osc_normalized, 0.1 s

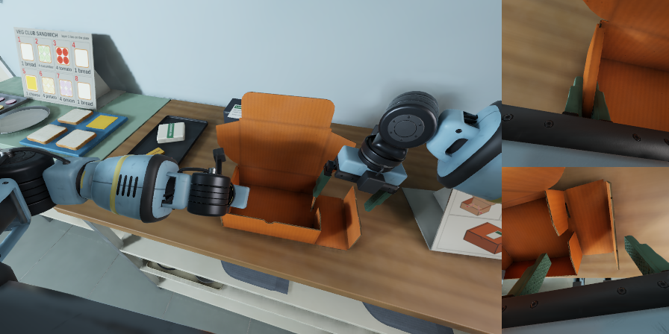R 491 -127 109, -2 16 -99, 0 -99 -16, 110. L 513 139 29, 63 2 -78, -1 -100 -3, 9. Base. Camera 174 17 491, 69 14 -71, 20 -98 0

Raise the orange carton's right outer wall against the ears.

[0.000, 0.008, -0.071, 0.000, 0.000, 0.000, -0.99, 0.000, 0.000, 0.000, 0.000, 0.000, 0.000, 1.00, 0.000, 0.000, 0.000]
